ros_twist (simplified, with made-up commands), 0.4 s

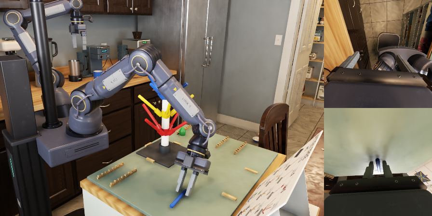R 149 -678 28, -56 -15 -82, 25 -97 0, 26. L 250 250 407, 0 0 -100, 0 -100 0, 110. Base. Camera -404 -1168 580, 64 70 -33, 74 -67 2

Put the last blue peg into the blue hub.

right_twist: {linear: {x: 0.000, y: 0.000, z: 0.000}, angular: {x: 0.00, y: 0.00, z: 0.00}}
right_gripper: {position: 0.000}
left_twist: {linear: {x: 0.000, y: 0.000, z: 0.000}, angular: {x: 0.00, y: 0.00, z: 0.00}}
left_gripper: {position: 0.110}
cmd_vel: {linear: {x: 0.000, y: 0.000}, angular: {z: 0.000}}
